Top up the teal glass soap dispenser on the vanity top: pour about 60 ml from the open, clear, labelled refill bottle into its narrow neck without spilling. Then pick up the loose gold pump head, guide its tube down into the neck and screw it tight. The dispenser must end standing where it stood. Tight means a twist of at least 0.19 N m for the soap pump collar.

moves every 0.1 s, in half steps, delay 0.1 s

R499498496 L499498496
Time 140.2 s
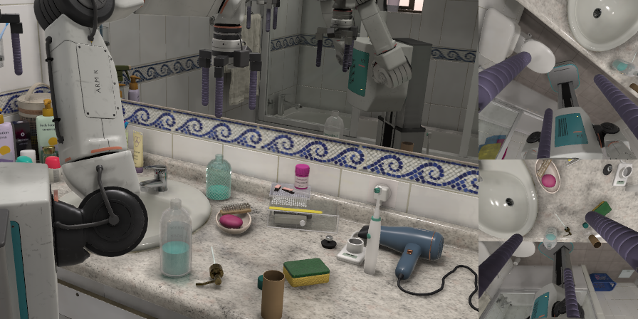C519 R494581568500600500595500532116e431518492 L361563558500600500595500532116e341521463

L499500496
Re498496507 Le499496504
Re496490508 Le499486503
Re495484510 Le498478501
R499500496e495480510 Le496474501
Re494476513 Le496468501
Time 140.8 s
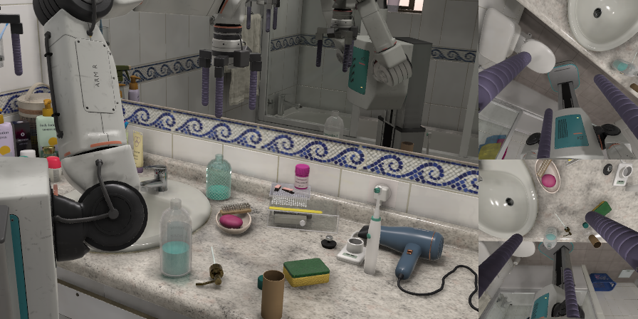C519 R494581568500600500595500532116e430516493 L362564558500600500595500532116e340518463

Re492474513 Le496466501
Re492472513 Le496462501
Re495470515 Le497462503
Re495470515 Le497462503
Re495472515 Le498464505
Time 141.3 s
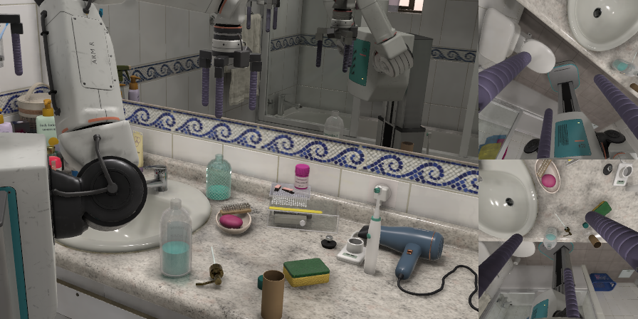C519 R494581568500600500595500532116e429507495 L362564558500600500595500532116e339507462

Re495474515 Le499466504
Re496476514 Le499470504
R497496497e498480511 Le498476507
R499496496e498484511 Le498482507
Re499490509 L499496496
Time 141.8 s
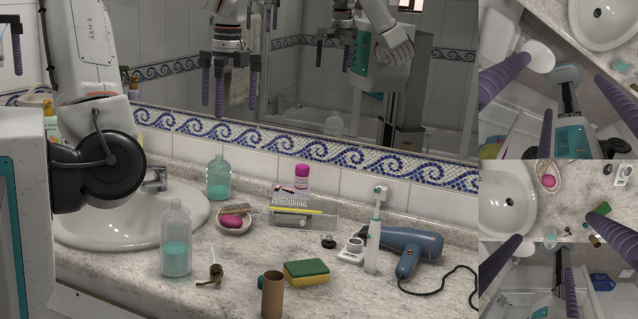C519 R494581568500600500595500532116e427500498 L361564558500600500595500532116e339497461

hold
R499496496
hold
hold
hold
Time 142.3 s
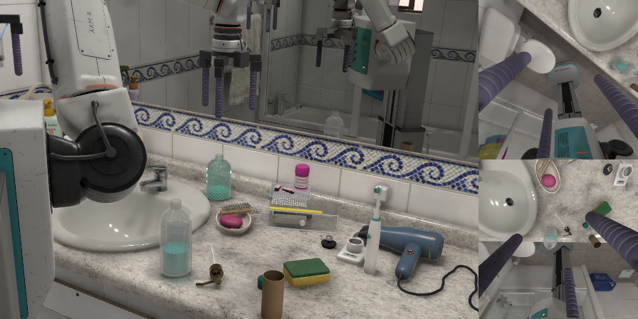C519 R494581568500600500595500532116e427498498 L362564558500600500595500532116e339495461

R498504505502496499497 L501506496501504497500
R496514518503490497493 L507518495501508496500
R494528538506484494500 L513536495497514492500
R492542556508478493494 L518552498498520488500
R491554571510472492500e499530545 L525566498497526486500
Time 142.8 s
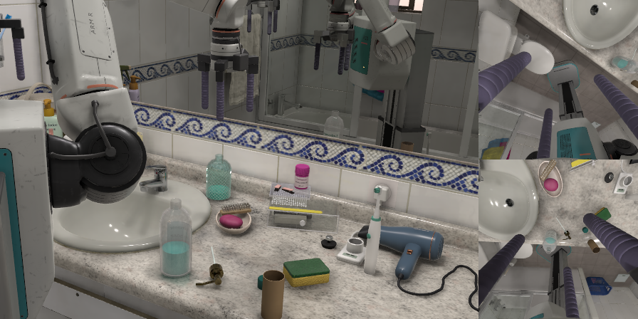C519 R494585573502600502592497539109e427500501 L363568557503600499596497526116e337496462

R491560577512466492500e498534547 L528572496497530484500
R490562580513466489500 L530578494498532484500
R490562580513466489500 L531578491498532484500
R490560580514466491500 L531574491498532482500
R490560580514466491500e512544547 L530574494498530482500
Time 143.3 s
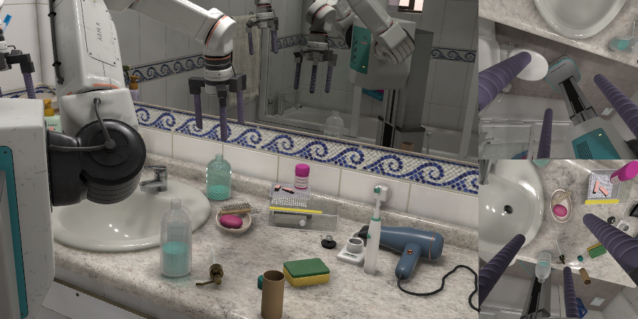C519 R491602595508599513576485564108e428508512 L371589557516598494599484499116e330501470

R489560582513466489500e510550547 L525568493497526486500
R489562582513466489500e516550545 L521556495498522488500
R488560581514466491500e520550546 L515538495499518490500
R490560580514466491500e524552544 L509522495500512494500
R490558580516466490500e528556543 L502508495
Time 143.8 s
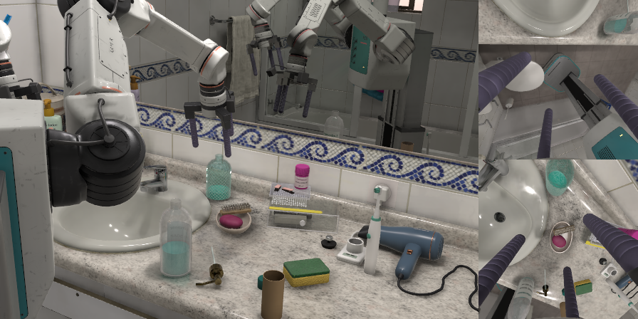C519 R489620618510596526550472582108e432520524 L378606557527595486593471476116e324511480

R488558579516466490500e530560542
R487554572514468491500e529560539 L499498496
R490546563510472492500e529558534
R493532545509480495500e524546525
R495516527508488497500
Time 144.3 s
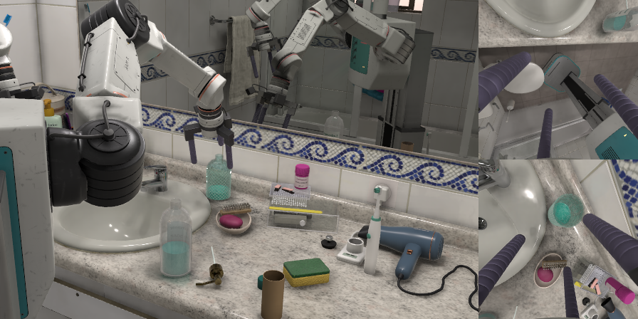C519 R486636639508592539521461589108e440534534 L379607556527595486592470474116e324512480

R497504510
hold
R499496496
hold
hold
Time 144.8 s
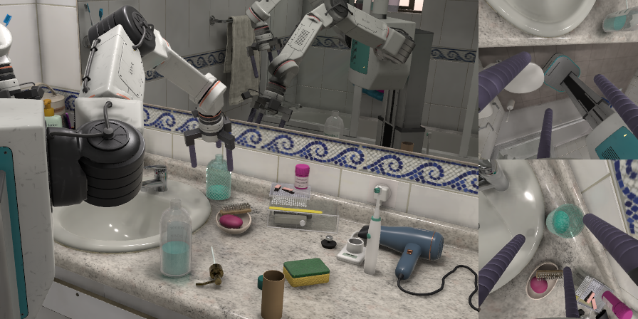C519 R486638642507591542516458589108e442537536 L379607556527595486592470474116e323512480

hold
R498496494 L498498494
R496494495
R496494495 L498496494
hold
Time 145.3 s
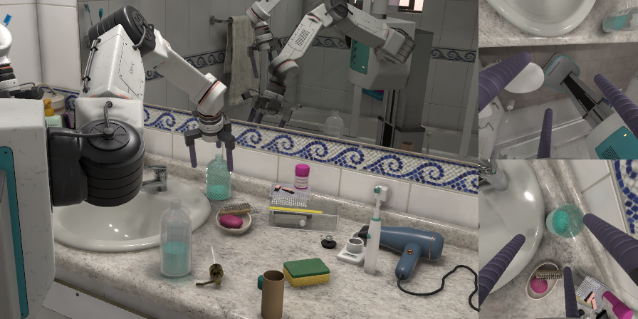C519 R486639642507591542516458589108e442537536 L379607556527595485592470474116e323512480

hold
hold
R500502500
R501510504
R501522508
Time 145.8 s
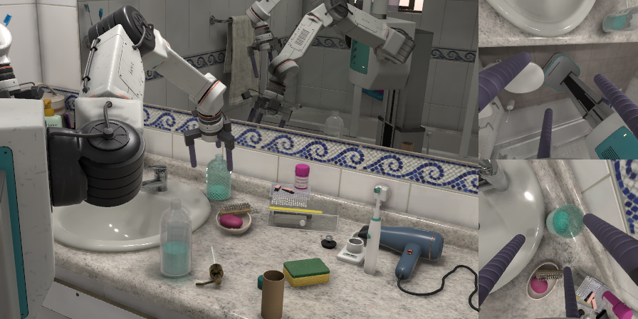C519 R485639643507591542516458589108e442537536 L379607556527595486592470474116e323512480

R503532514
R504540518
R505546520
R505546520
R503540516
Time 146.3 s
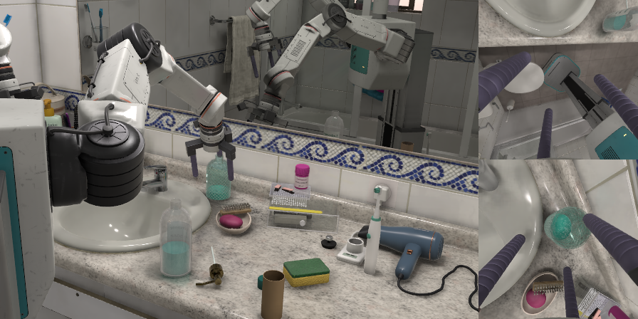C519 R487649647507591541516458589108e445547540 L379607556527595486592470474116e323512480

R500528511
R500520506
R499510504
R501506502
Re496522501
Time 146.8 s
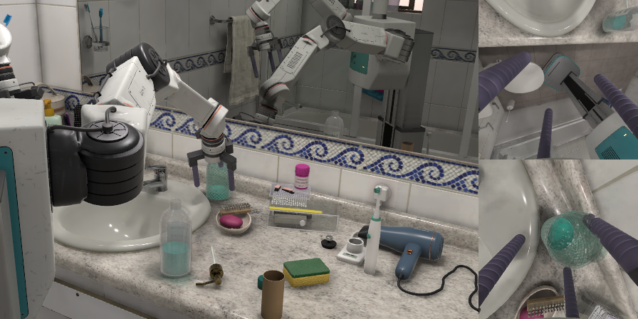C519 R487657651507591542516458589108e448556542 L379607556527595486592470474116e323512480

hold
hold
R497496497500500500473
hold
R499496496
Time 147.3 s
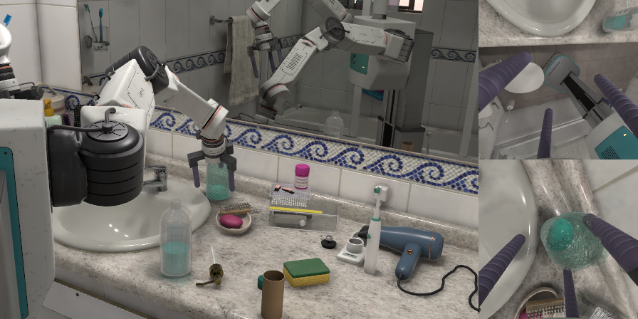C519 R487658652507591542516458589108e448558542 L379607556527595486592470474116e323512480

hold
hold
hold
hold
hold
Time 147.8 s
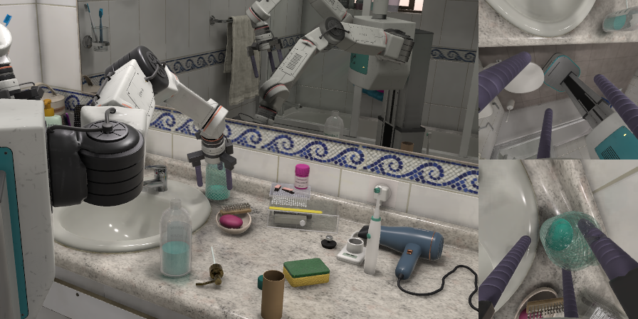C519 R487658652507591542516458589089e448558542 L379607556527595486592470474116e323512480

hold
hold
hold
hold
hold
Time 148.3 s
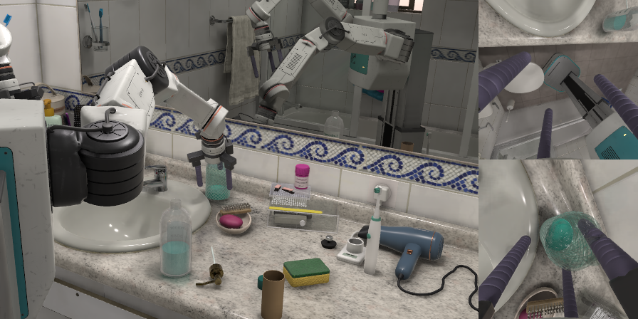C519 R487658652507591542516458589089e448558542 L379607556527595486592470474116e323512480

hold
hold
hold
hold
hold
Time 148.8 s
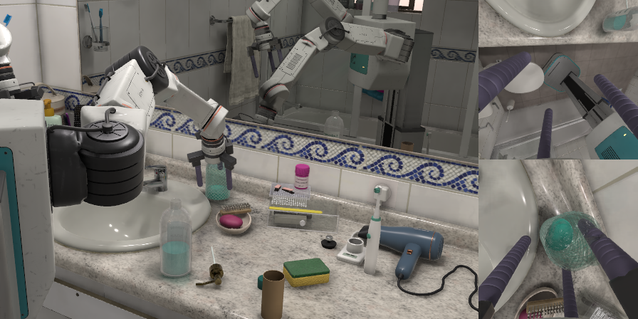C519 R487658652507591542516458589089e448558542 L379607556527595486592470474116e323512480

hold
hold
hold
hold
hold
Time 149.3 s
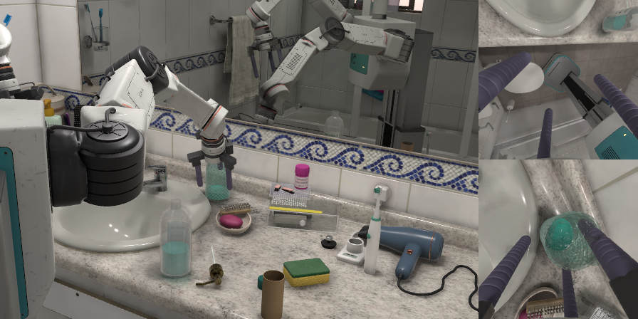C519 R487658652507591542516458589089e448558542 L379607556527595486592470474116e323512480

hold
hold
hold
hold
hold
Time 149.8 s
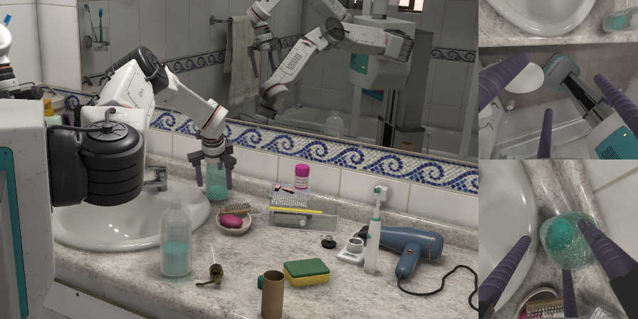C519 R487658652507591542516458589089e448558542 L379607556527595486592470474116e323512480

hold
hold
hold
hold
hold
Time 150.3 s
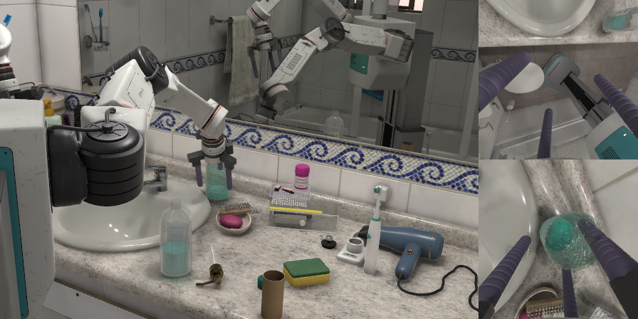C519 R487658652507591542516458589089e448558542 L379607556527595486592470474116e323512480

hold
hold
hold
hold
hold
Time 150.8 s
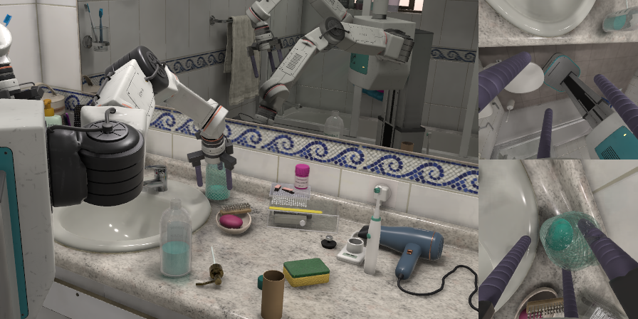C519 R487658652507591542516458589089e448558542 L379607556527595486592470474116e323512480

hold
hold
hold
hold
hold
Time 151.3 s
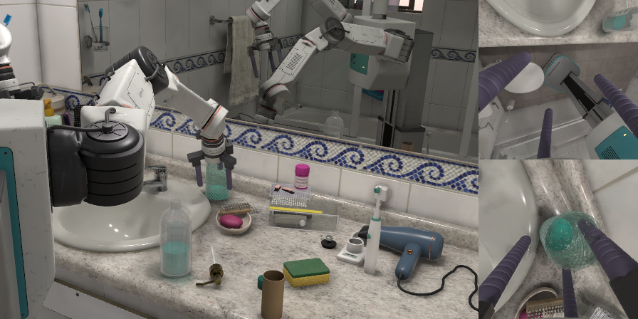C519 R487658652507591542516458589089e448558542 L379607556527595486592470474116e323512480

hold
hold
hold
hold
hold
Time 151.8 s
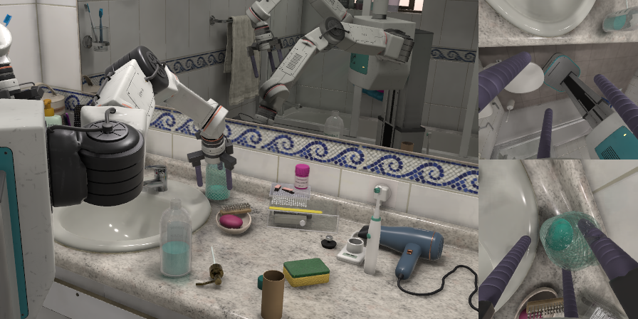C519 R487658652507591542516458589089e448558542 L379607556527595486592470474116e323512480

hold
hold
hold
hold
hold
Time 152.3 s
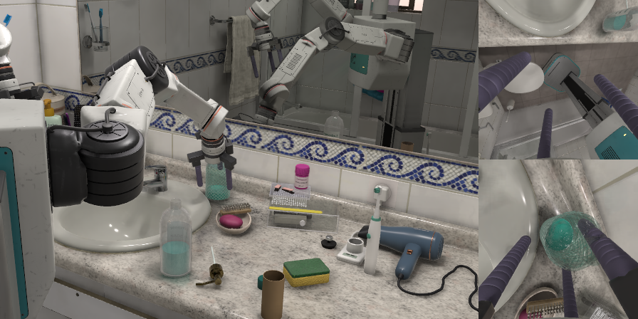C519 R487658652507591542516458589089e448558542 L379607556527595486592470474116e323512480

hold
R498494494
hold
hold
hold
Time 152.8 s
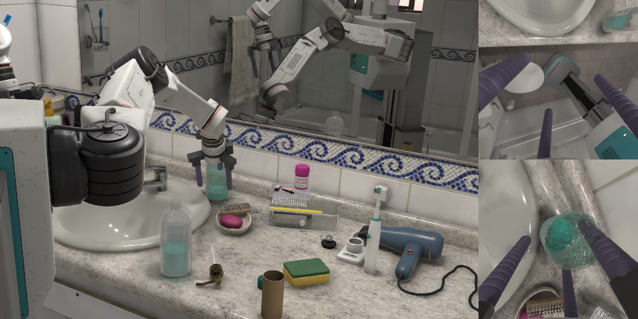C519 R487658651507591541516458589089e447557542 L379607556527595486592470474116e323512480

R499486496
R499474496
R499454496
R498438494
R498426494
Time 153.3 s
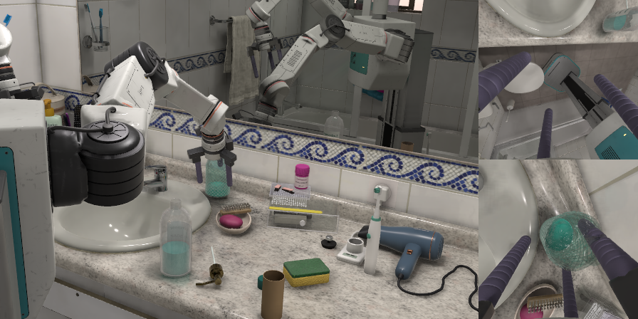C519 R487654652507591541516458589089e447554542 L379607556527595485592470474116e323512480

R497420492
R500422487
R503430478502502499500e487462488
R509446459502506499500e478458485
R517462439500510500500
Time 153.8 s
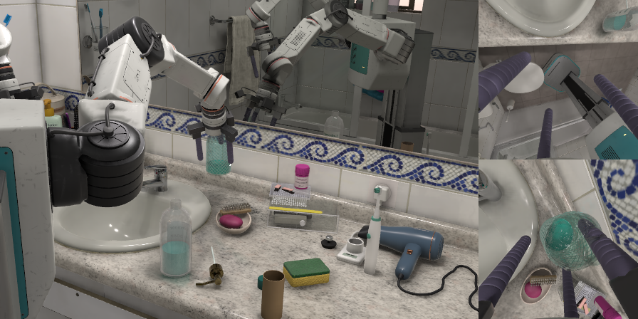C519 R487636650507591542516458589089e445541538 L379607556527595485592470474116e323512480

R523478420500512500500
R529488407500514500500
R529494403500514500500e483454470
R530496400499514498500e484460472
R530496400499516498500e490460472
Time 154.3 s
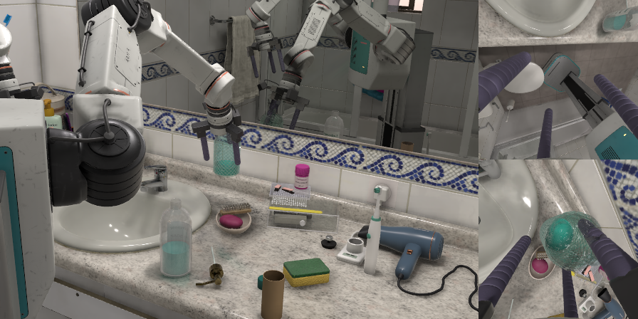C519 R494630628512590541527457586089e440524529 L379607556527595485592470474116e323512480

R529496401498516501500e496460472
R529498401498514501500e501464472
R531498402500514500500e505466471
R530496400500516500500
R529496401500516500500
